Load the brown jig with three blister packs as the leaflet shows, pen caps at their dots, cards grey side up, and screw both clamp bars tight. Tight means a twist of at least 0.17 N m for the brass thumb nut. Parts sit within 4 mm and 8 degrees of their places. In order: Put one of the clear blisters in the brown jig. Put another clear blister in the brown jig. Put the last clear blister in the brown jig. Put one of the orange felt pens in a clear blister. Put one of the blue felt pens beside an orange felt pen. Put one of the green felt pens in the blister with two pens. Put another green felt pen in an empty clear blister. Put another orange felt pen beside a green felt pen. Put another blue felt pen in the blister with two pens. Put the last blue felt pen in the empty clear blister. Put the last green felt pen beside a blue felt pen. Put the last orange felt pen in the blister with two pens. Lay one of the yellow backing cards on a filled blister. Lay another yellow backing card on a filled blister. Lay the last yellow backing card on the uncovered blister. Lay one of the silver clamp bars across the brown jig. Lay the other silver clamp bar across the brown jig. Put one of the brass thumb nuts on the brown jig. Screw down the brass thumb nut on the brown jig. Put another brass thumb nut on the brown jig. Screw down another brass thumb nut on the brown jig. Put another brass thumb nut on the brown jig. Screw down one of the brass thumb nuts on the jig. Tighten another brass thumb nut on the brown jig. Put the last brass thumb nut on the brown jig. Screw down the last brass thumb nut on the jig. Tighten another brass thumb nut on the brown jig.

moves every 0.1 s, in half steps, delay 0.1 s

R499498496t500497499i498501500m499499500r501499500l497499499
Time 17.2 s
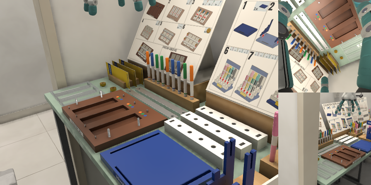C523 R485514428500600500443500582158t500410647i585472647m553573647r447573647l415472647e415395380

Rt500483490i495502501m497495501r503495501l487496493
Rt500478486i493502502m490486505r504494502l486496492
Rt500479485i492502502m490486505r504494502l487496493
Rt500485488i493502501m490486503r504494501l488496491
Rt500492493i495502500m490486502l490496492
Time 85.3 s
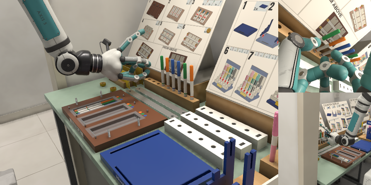C523 R500568466593519532532500405028t500475647i610464630m512516647r488516647l520507593e408461429

R550502514505502485500
R537500511
R524500507
hold
hold
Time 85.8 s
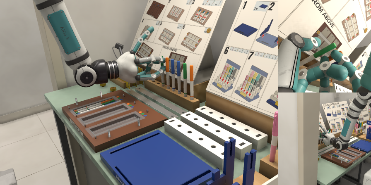C523 R511567470595504531531500405028t500475647i610464630m512516647r488516647l520507593e419470434

hold
Rt500510501m495495500r504494500
hold
Rt500510501m496494500r504494500
Rt500508499
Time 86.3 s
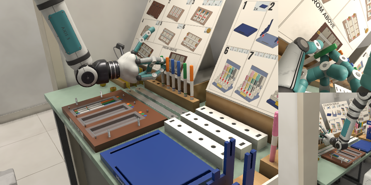C523 R512568470595504531531500405015t500484648i610464630m509513647r491512647l520507593e419470434

Rt500505499
Rt500506498m499499499r502498499
Rt500507497m498497499r502497499
Rt500509496m497496498r503495498
Rt500509495m497494497r504494497
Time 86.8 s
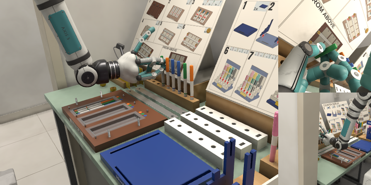C523 R512568470595504531531500405010t500489647i610464630m508512648r492512648l520507593e419470434

Rt500509494m496492495r504492496
Rm497491494r504490494
hold
R500496498
R500480498
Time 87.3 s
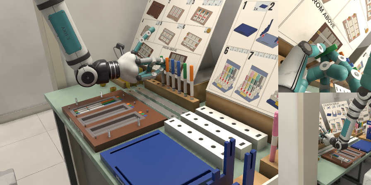C523 R512568470595504531531500405008t500490646i610464630m508511647r493511647l520507593e419470434

R500460498
R500444498
R493442495500500502500
R467456476493498516500
R438472458482496532500
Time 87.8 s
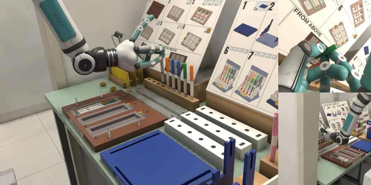C523 R511557469595506531531500405008t500490646i610464630m508511647r493511647l520507593e412463430

R424480448477496539500
R424486450476494544500
R430504449475494548500
R436520446474496550500
R446536448472496553500
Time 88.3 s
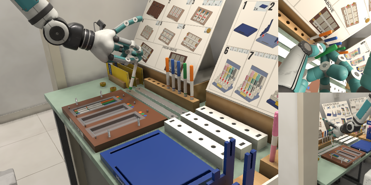C523 R491556456583547529537493407008t500490646i610464630m508511647r493511647l520507593e383447415

R460548453472494555500
R468552455474494554500
R473552457474496554500
R473552459477494556500
R476552462479494557500
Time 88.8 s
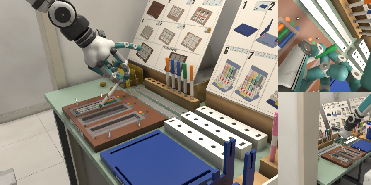C523 R480570444549586516545491411008t500490646i610464630m508511646r493511647l520507593e378446411

R482552471481494555500
R490554482482492551500
R496546489489494535500
R499534494495498517500
R500516498
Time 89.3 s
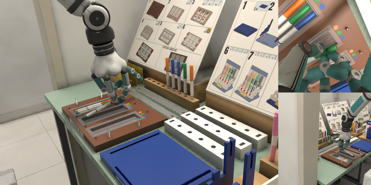C523 R475584438509599505552500415008t500490646i610464630m508511646r493511647l520507593e396452415

R498506498
hold
hold
R500506500
R500514500500502500500
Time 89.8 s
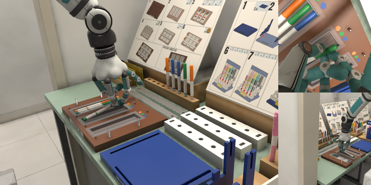C523 R475585438508600505552500415008t500490646i610464630m508511646r493511647l520507593e399453416

R500516500
R500510498
R498504498500500500500
hold
hold
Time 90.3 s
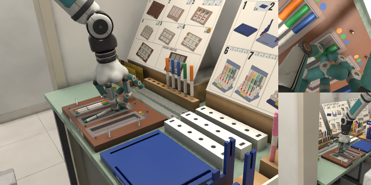C523 R475589438507600505551500414008t500490646i610464630m508511646r493511647l520507593e401454416

hold
Rt500490499m504506500r496506500
hold
Rt500490499m504506500r496506500
Rt500489500m503505501r496505501
Rt500494501m501501500r498502500
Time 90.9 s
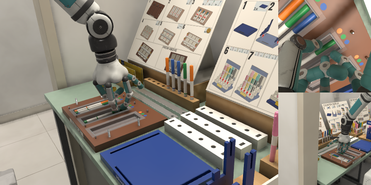C523 R475589438507600504551500414024t500479645i610464630m511516646r489516647l520507593e401454416

Rt500498501r499500500
Rt500501501m500499500r500499500
hold
Rt500501501
Rt500501501
Rt500501501
R500500498
R500496498500500498500
R500474500505504485500t500498500
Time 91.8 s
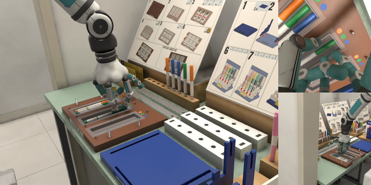C523 R475588438507600505551500414027t500477647i610464630m512517646r488516647l520507593e401454416

R502450502510506467500t500498499
R508444509515508454500t500499499
R518456517518510449500
R532470526520510447500
R541478532522510447500
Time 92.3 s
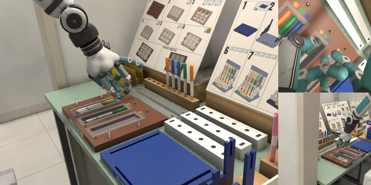C523 R479577442542590514544493410028t500475646i610464630m512516646r488516647l520507593e386448413

R544482536522508447500
R545482538522508447500
R547482539524506448500
R551482539526506448500
R551484539526506446500
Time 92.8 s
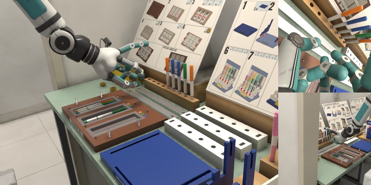C523 R493571452579556524533493406028t500475646i610464630m512516646r488516647l520507593e391450416

R551486539526506446500
R554490536526504446500
R555496529522504448500
R553500522515504464500
R550502516509502482500
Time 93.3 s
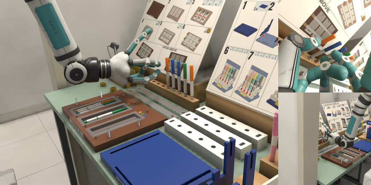C523 R508567461596509527527499404028t500475646i610464630m512516646r488516647l520507593e414464429

R541500510
R528502507
R513500503
R504500499
hold
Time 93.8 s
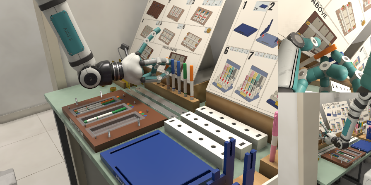C523 R516567464596504527527500404028t500475646i610464630m512516646r488516647l520507593e420471431

hold
Rt500508500m496494500r504494500
Rt500510501
Rt500510501m496494500r504494500
Rt500509500
hold
Rt500506499m499499500r501499499
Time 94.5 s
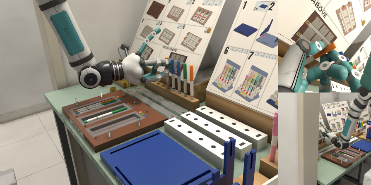C523 R516568464596504527527500404011t500486648i610464630m508511647r492511647l520507593e420471431

Rt500507497m498498499r502497498
Rt500509496m497496499r503496497
Rt500509494m497494497r503494496
Rt500509493m496493496r504492495
Rt500509493m496491495r504491495
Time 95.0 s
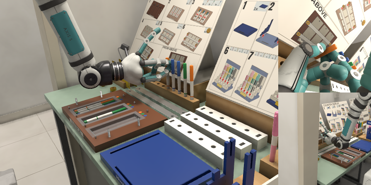C523 R516568464596504527527500404009t500490647i610464630m507512648r492512647l520507593e420471431

hold
R500496498
R500480498
R498460498
R498446498
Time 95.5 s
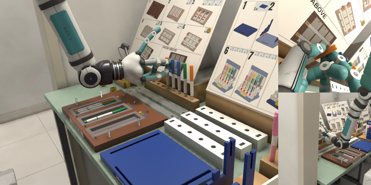C523 R516566464596504527527500404008t500490646i610464630m507511647r493511647l520507593e419470431

R493442495498500502500
R467454478491498518500
R439472460485498534500
R424482450482496541500
R424488450481496545500
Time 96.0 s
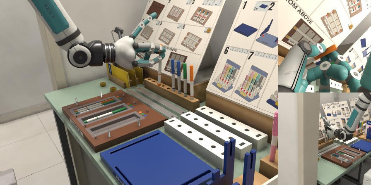C523 R509555460595517527528498404008t500490646i610464630m507511647r493511647l520507593e403456423

R427502454478494550500
R428520458476494552500
R435536464474492554500
R445546472476492554500
R454552477477492556500
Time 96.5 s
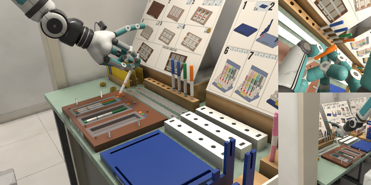C523 R489559448576561524535492407008t500490646i610464630m507511647r493511647l520507593e377446411

R459554480477490556500
R463552481479490555500
R465552481479490555500
R472552485480490553500
R484552491482490551500
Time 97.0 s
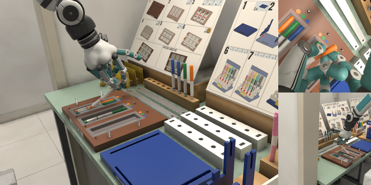C523 R476574443534593513547495412008t500490646i610464630m507511647r493511647l520507593e383447412

R493546495487494537500
R497534496
R498518498499498504500
hold
hold
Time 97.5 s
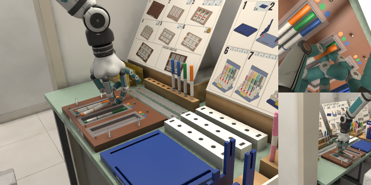C523 R473585441508600505552500415008t500490646i610464630m507511647r493511647l520507593e398452417

R500508498501500496500
R499516496503500493500
R497516496503500495500
R500510498
R498506500
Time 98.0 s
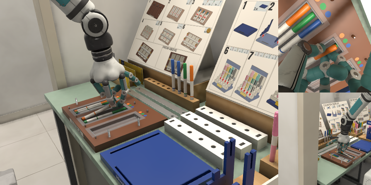C523 R473588441511599506552500415008t500490646i610464630m507511647r493511647l520507593e398453417

hold
hold
hold
hold
Rt500498501m503504500r498503500
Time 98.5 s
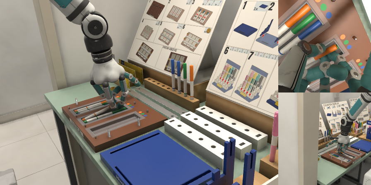C523 R473589442511599506552500415008t500490646i610464630m507511647r493511647l520507593e399453417

Rt500490499m504506500r496506500
Rm504506500
Rt500490499m505506501r495505500
Rt500491501m502502500r498502500
Rt500495502m501500500
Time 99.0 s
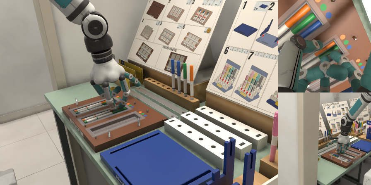C523 R473589442511599506552500415024t500480645i610464630m511517647r489516647l520507593e399453417

Rt500498502r499500501
Rt500501501m499499500r500499501
Rt500501500
hold
hold
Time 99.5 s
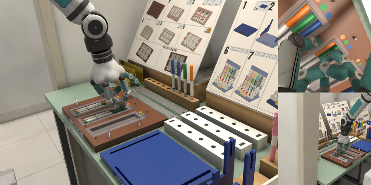C523 R473589442511599506552500415027t500476647i610464630m512517647r488516647l520507593e399453417

hold
Rr500502500
R500496498502500498500r500503500
R502474500507504482500r499504500
R504446501511508465500r499501500
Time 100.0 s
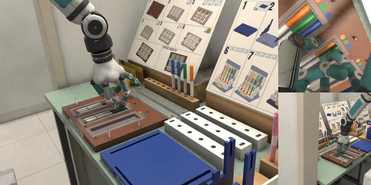C523 R473589442511599507552500415027t500476646i610464630m511517647r489516647l520507593e399453417

R515440505517512452500m500500499
R531454512521512445500r500498500
R549470519523514442500
R559476520523514442500m501500500
R564480524523512442500
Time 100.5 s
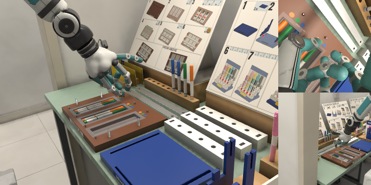C523 R481576445553583517541493409027t500476646i610464630m511517646r488517647l520507593e385448413

R565480527524512440500
R567480527524512440500
R568482525526510439500
R570486524526508439500
R568490523525506442500
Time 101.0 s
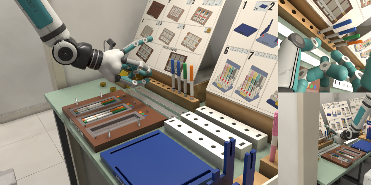C523 R500570451589540523527495404027t500476646i610464630m512516647r488516647l520507593e401454420

R565496519517504456500
R562502516512504471500
R549502512507502484500
R534502507
R519498502
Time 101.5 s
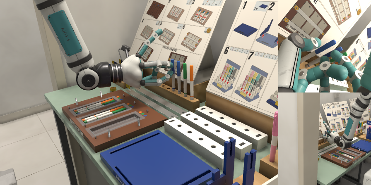C523 R517568457597504522522500402027t500476646i610464630m512516647r488516647l520507593e421470429

hold
hold
hold
Rt500510501m496494500r504494500
hold
Rt500511501m496494500r504494500
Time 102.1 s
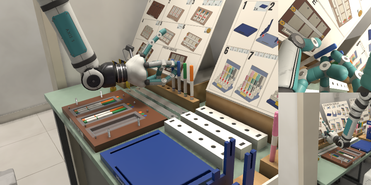C523 R520568457597504522522500403025t500478647i610464630m512516647r489516647l520507593e422471429

Rt500507499
hold
Rt500506497m498498499r502498499
Rt500508496m497497498r503496497
Rt500509495m496495497r504495496
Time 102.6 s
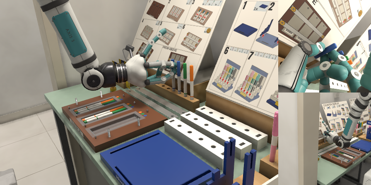C523 R520568457597504522522500403011t500488648i610464630m508511647r492511648l520507593e422471429

Rt500509495m496493497r504493496
Rt500509495m496492496r504492495
Rm496490495r505490494
hold
R500496498
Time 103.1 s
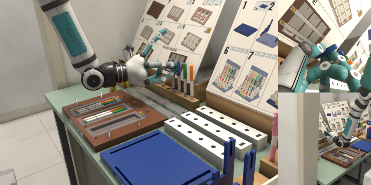C523 R520568457597504522522500403009t500490647i610464630m507511648r492511647l520507593e422471429

R498480498
R498460498
R498446498
R495442495498500502500
R467456478491500518500
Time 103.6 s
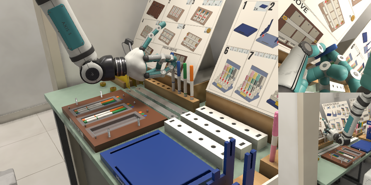C523 R519561457597503522522500403008t500490647i610464630m507511647r493511647l520507593e417467427

R438472458485498534500
R422480449480496543500
R420488451479496545500
R423504455478494550500
R428520460476492554500
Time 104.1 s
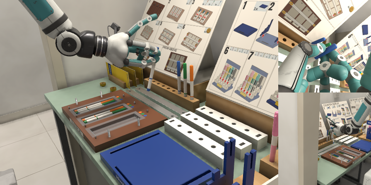C523 R506554449593530522525495403008t500490647i610464630m507511647r493511647l520507593e391450415

R438536466477492556500
R446548474477490556500
R452552477479490555500
R457552478479490555500
R461552481481488557500
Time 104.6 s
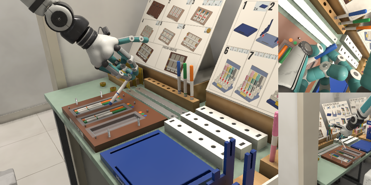C523 R487565439562577517537490408008t500490647i610464630m507511647r493511647l520507593e378446410

R466552483481488557500
R475554487485488554500
R484554491486490552500
R493544495491492535500
R497532496495496515500
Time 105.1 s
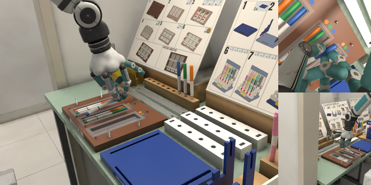C523 R477580435516598507550498414008t500490647i610464630m507511647r493511647l520507593e394450413

R498516498
R498504498
hold
hold
R500508500503502495500
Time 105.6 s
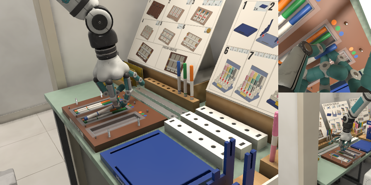C523 R476585435509599505552500415008t500490647i610464630m507511647r493511647l520507593e399453415

R500516498506502491500
R497516496505502493500
R498510498
R498506500
hold
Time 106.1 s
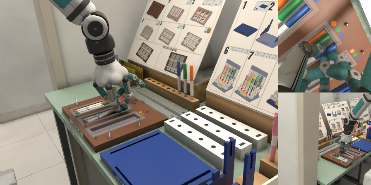C523 R477588435513599508551500414008t500490647i610464630m507511647r493511647l520507593e400453414

Rt500501500m499499499r500499501
Rm499498498r500498501
Rt500503499m499498497
Rt500505497m498497497r499497500
Rt500491499m504506500r494505500
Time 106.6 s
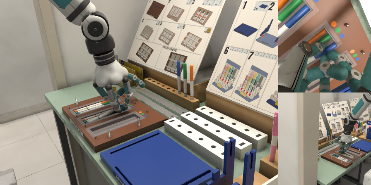C523 R477588435513599508551500414009t500488648i610464630m508511647r493510647l520507593e399453414

hold
Rt500491499m505506501
Rt500488500r495506501
Rt500493501m501501501r495509503
Rt500496501m499500501r494511504
